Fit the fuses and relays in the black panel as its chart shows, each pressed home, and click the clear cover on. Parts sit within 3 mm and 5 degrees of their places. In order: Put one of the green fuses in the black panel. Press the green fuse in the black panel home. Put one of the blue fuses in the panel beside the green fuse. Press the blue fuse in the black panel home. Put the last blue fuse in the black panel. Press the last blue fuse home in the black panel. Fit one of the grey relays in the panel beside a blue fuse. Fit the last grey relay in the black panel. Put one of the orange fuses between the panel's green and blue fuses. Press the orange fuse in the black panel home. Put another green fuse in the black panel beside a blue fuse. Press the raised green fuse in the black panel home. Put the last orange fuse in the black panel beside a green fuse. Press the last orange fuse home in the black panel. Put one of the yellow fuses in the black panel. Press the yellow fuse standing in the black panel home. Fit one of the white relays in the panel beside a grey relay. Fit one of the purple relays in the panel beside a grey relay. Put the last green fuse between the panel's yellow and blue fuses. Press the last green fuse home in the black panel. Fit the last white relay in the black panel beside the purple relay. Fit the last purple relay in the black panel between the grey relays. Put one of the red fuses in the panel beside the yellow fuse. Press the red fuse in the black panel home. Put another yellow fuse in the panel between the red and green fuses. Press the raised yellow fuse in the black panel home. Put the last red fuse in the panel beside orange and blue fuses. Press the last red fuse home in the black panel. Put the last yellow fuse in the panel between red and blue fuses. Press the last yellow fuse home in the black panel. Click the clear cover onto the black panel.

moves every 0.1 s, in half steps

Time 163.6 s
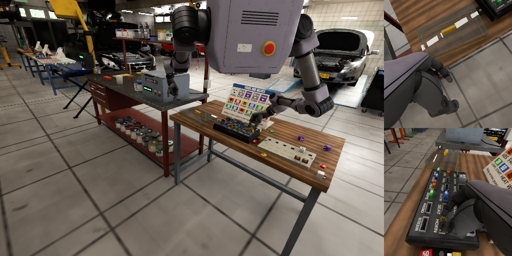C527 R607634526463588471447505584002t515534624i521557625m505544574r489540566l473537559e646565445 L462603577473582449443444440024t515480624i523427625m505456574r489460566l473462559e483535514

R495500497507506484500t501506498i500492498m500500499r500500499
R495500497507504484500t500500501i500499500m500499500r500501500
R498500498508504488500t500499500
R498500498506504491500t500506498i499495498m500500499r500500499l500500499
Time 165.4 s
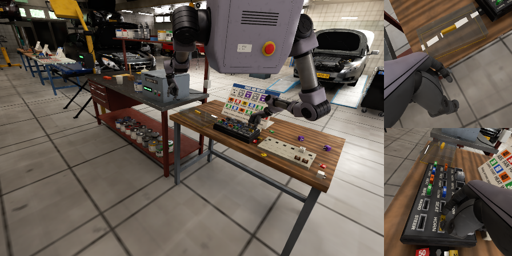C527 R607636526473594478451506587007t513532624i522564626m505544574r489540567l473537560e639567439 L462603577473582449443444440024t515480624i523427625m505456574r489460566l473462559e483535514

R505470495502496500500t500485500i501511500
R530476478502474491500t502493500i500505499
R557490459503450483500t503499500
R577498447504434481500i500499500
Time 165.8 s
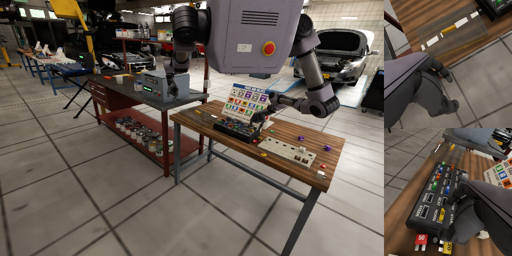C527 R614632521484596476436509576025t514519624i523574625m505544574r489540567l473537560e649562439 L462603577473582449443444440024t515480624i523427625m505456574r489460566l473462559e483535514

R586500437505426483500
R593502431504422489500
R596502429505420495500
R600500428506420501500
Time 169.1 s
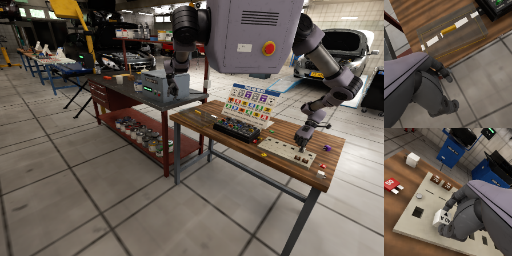C527 R673646480499600498420497440013t515527625i522566626m505544574r489540567l473537560e669544445 L462603577473582449443444440024t515480624i523427625m505456574r489460566l473462559e483535514

Rt501509498i499487496m500500498r500500498l500500499
Rt502522492i498475489m500500497r500500497l500500497
Rt504529489i498471486m500500497r500500497
R500496500i498474488m500500497r500500497l500500497
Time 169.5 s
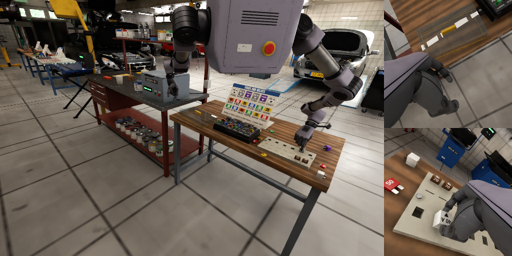C527 R673646480499600498420497440011t512527624i522562625m505544571r489540563l473537557e669544445 L462603576473582449443444440024t515480624i523427625m505456574r489460566l473462559e483535514

R500488502t507530488i498473487m500500497r500500497l500500498
R502478502m500500497r500500497l500500498
R500468500t507527490i498474488m500500497r500500497l500500498
R483466518500504500500t507526491i498475489m500500497r500501497l500500498
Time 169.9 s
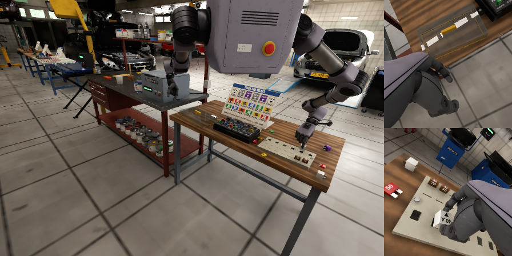C527 R672641481499600498420498440011t513528624i522563625m505544567r489540560l473538555e673539445 L462603576473582449443444440024t515480624i523427625m505456574r489460566l473462559e483535514

R452474548502508500500t506524492i498476490m500500497r500501497l500501498
R426480573502512500500t506523492i498478490m500500497l500501498
R417480585502516500500t506522493i498479491m500500497r500501498l500501498
R415480588502516500500t506521494i498480492m500501498
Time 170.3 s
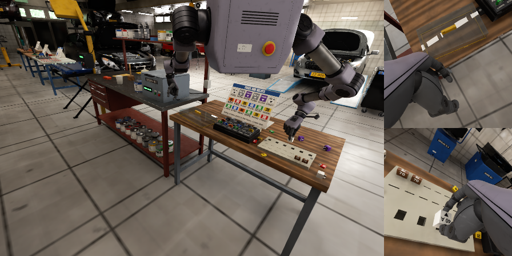C527 R657636497500600499415499448011t514527624i522563625m505544564r488542557l473539552e672541447 L462603577472582449443444440024t515480624i523427625m505456574r489460566l473462559e483535514

R417480587502514500500r500501499l500501499
R415480588502514502500t505522493i498479491m500501499r500501499
R417480585500512502500l500501499
R415480588500512502500t505524492i498478491
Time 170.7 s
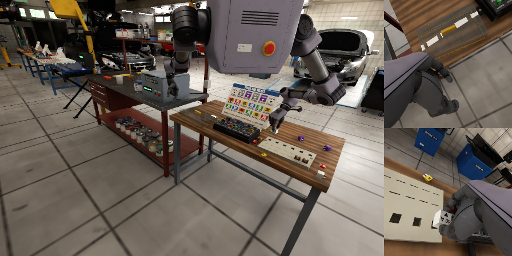C527 R638632516499600499410499457012t514527624i522563625m505545562r488543555l472540551e661554454 L462603576472582449443444440024t515480624i523427625m505456574r489460566l473462559e483535514

R415480588500512502500t505526491i498476489
R415480588500510502500i498475489
R417480587500508502500
R415478588500508500500t506526490
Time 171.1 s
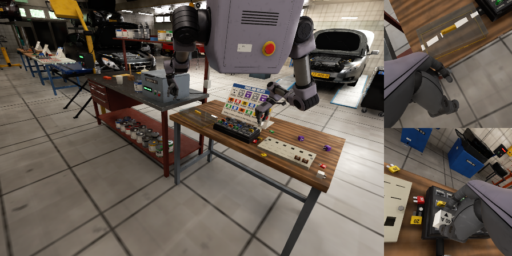C527 R620627535497600500407497463012t513527624i522563625m505545562r488543555l472540551e644566467 L462603576472582449443444440024t515480624i523427625m505456574r489460566l473462559e483535514

R415478588498508500500
R415480588498506500500
R415480588500506500500
R415478588
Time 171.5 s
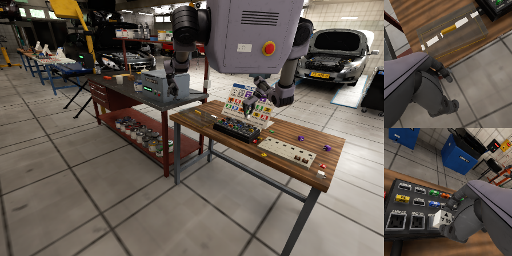C527 R601623554497600498405497468011t513527623i522563625m505545562r488543555l472540551e623570485 L462603577472582449443444440024t515480624i523427625m505456574r489460566l473462559e483535514

R415478588500504498500
R425480577
R445486555502502498500
R466492533
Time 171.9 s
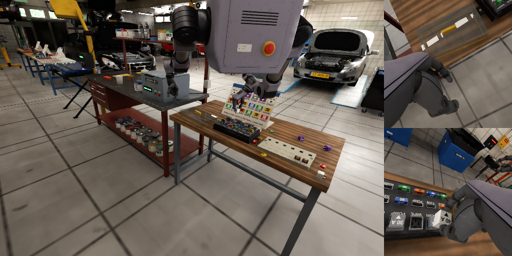C527 R587619569498600498405498470011t513527623i522563625m505545562r488543555l472540551e607564501 L462603577472582449443444440024t515480624i523427625m505456574r489460566l473462559e483535514

R486496513t507526491
hold
hold
hold
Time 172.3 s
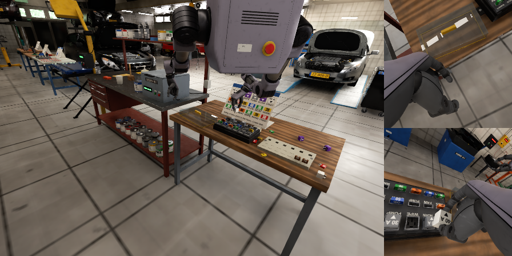C527 R586619570498600499405498470012t515527624i522563625m505545562r488543555l472540551e605564503 L462603576473582449443444440024t515480624i523427625m505456574r489460566l473462559e483535514

B499497505
B497489518
Rt506525492i498476490 B494478535
B492468549
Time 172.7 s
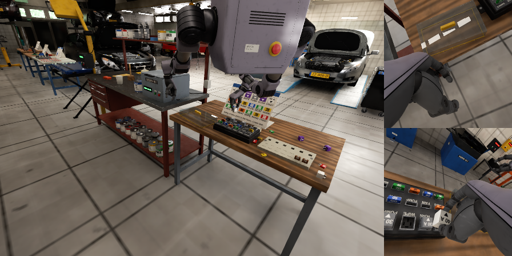C527 R582619572498600498407498463012t515527624i522563625m505545562r488543555l472540551e606564505 L459603569476582447448444436024t515480624i523427625m505456574r489460566l473462559e483535510

B491461559
B491459563
B492462559
Rt505524491i498477490 B493469548
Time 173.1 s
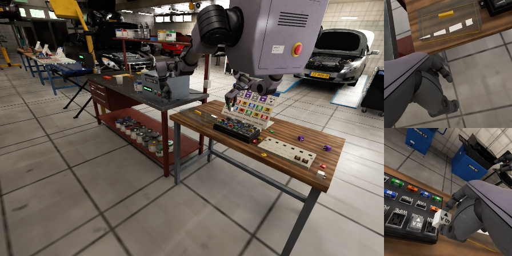C527 R575619575499600498415498447012t515527624i522563625m505545562r488543555l472540551e611564514 L454603550486582444460444428024t515480624i523427625m505456574r489460566l473462559e489535496

Rt505524492 B495479534
B498490516
Rt505526491i498476489
hold
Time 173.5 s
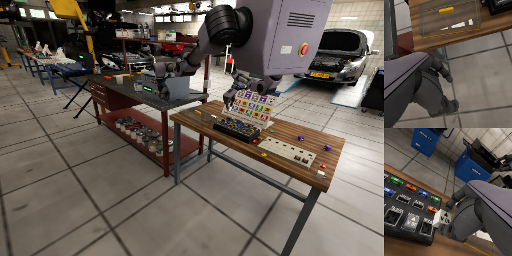C527 R573619576499600498418498443012t515527624i522563625m505545562r488543555l472540551e612564517 L453603546489582443463444426024t515480624i523427625m505456574r489460566l473462559e491535491

hold
Ri498475489
Rt505527490
hold
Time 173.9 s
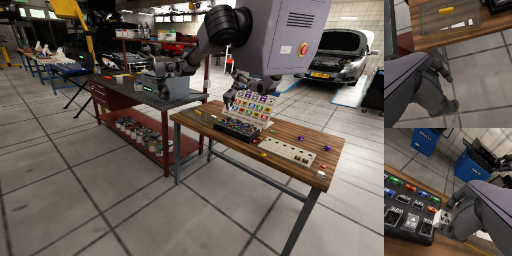C527 R573619576499600498418498443012t515527624i522563625m505545562r488543555l472540551e612564517 L453603546489582443463444426024t515480624i523427625m505456574r489460566l473462559e491535492

hold
R502526500
R502552500500500502500
R502562498
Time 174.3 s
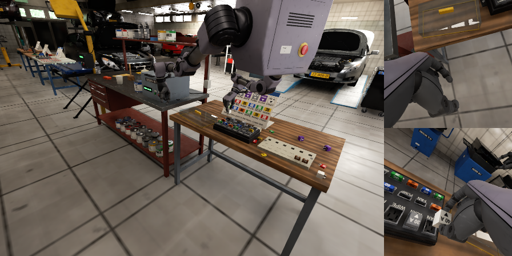C527 R573626576498600498418497443012t515527624i522563625m505545562r488543555l472540551e611563518 L453603546489582443463444426024t515480624i523427625m505456574r489460566l473462559e491535492

R504558499500498502500
R502542500
R502524500
R500514500t505526491
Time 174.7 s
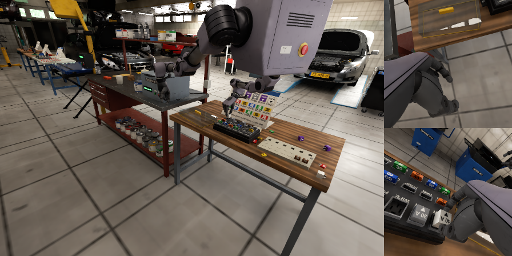C527 R574635576497600498418496442012t515527624i522563625m505545562r488543555l472540551e609561520 L453603546489582443463444426024t515480624i523427625m505456574r489460566l473462559e491535492

R498510500
R498506500
R502506498
R502506500t506525491i498476490
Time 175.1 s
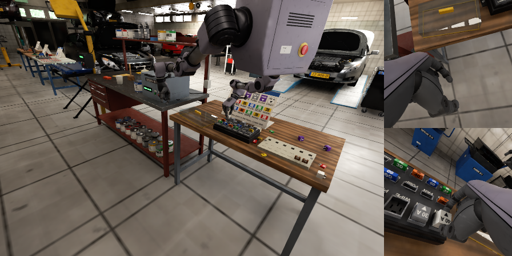C527 R574636576497600498418497442012t514527624i522563625m505545562r488543555l472540551e609561521 L453603546489582443463444426024t515480624i523427625m505456574r489460566l473462559e491535492

R500506502
hold
R500502500
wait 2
R500504500
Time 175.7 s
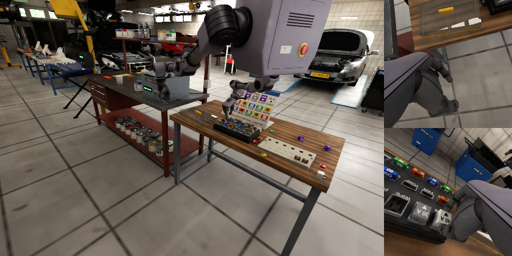C527 R574637576497600498418497442012t515527624i522563625m505545562r488543555l472540551e609560521 L453603546489582443463444426024t515480624i523427625m505456574r489460566l473462559e491535492

R500508500
R502512500
R502516498
R502516498
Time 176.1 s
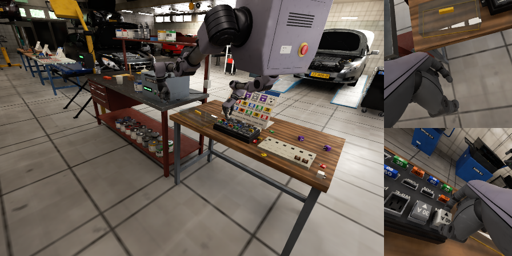C527 R573638576497600498418496442011t515528624i522564625m505545562r488543555l472540551e608559523 L453603546489582443463444426024t515480624i523427625m505456574r489460566l473462559e491535492

R502518498
Rt505525491i498474489
R501514496t503526491i498473488
hold
